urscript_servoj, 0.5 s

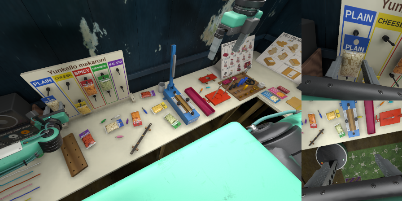R joints 13 111 7 120 119 -97 30, 395 -442 518, 0 0 -100, 1 -100 0, 110. L joints 68 52 -101 116 -23 -70 -74, 665 247 251, 99 3 -17, 3 -100 0, 48. Torso joints 701. Base. Camera 135 -22 748, 57 -28 -78, -43 -90 1
servoj([0.2347, 1.9448, 0.1262, 2.0871, 2.0753, -1.6855, 0.5196]) # right
rq_move(0) # right
servoj([1.1787, 0.9055, -1.7597, 2.0228, -0.4064, -1.2170, -1.2851]) # left
rq_move(143) # left
set_torso([0.701])
set_base([0.000, 0.000, 0.0000])

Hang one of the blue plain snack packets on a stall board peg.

servoj([1.1799, 0.9022, -1.7582, 2.0251, -0.4023, -1.2213, -1.2883]) # left
rq_move(148) # left
